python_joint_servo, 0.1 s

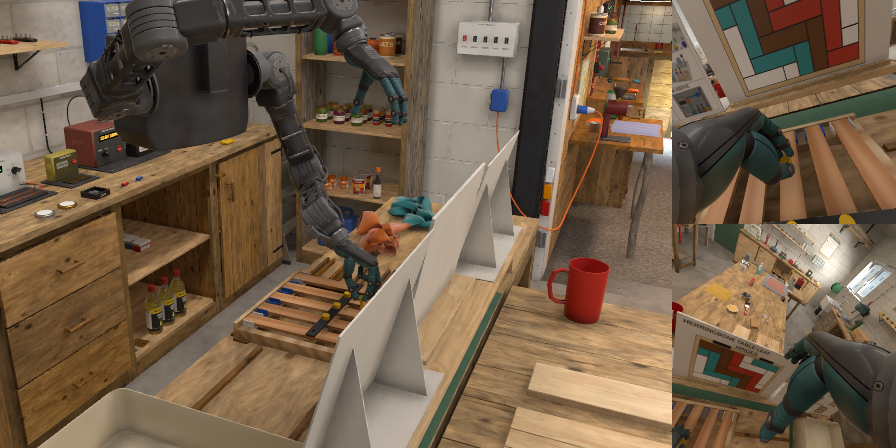R joints 121 17 -100 84 -95 77 -112, 592 9 590, 0 0 -100, 100 0 0, 96, tips 15 -12 123, 21 106 124, 4 106 125, -13 107 122. L joints 8 21 -44 103 -18 -69 85, 501 97 116, 22 -21 -95, -87 -48 -10, 9, tips 16 -34 124, 24 -56 125, 5 -59 125, -10 -42 56. Torso joints 603. Base. Camera 1385 -1105 866, -59 73 -35, 77 63 2
right.servo_j([2.110, 0.293, -1.752, 1.470, -1.653, 1.351, -1.947])
right.gripper.move(0.096)
right.move_thumb(0.015, -0.012, 0.123)
right.move_index(0.021, 0.106, 0.124)
right.move_middle(0.004, 0.106, 0.125)
right.move_ring(-0.013, 0.107, 0.122)
left.servo_j([0.138, 0.367, -0.763, 1.802, -0.313, -1.201, 1.486])
left.gripper.move(0.009)
left.move_thumb(0.016, -0.034, 0.124)
left.move_index(0.024, -0.056, 0.125)
left.move_middle(0.005, -0.059, 0.125)
left.move_ring(-0.010, -0.042, 0.056)
torso.move(0.603)
base.move(0.000, 0.000, 0.000)

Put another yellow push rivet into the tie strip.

left.servo_j([0.169, 0.359, -0.829, 1.797, -0.261, -1.140, 1.393])
left.gripper.move(0.000)
left.move_thumb(0.017, -0.049, 0.119)
left.move_index(0.022, -0.049, 0.122)
left.move_middle(0.005, -0.051, 0.122)
left.move_ring(-0.010, -0.042, 0.057)
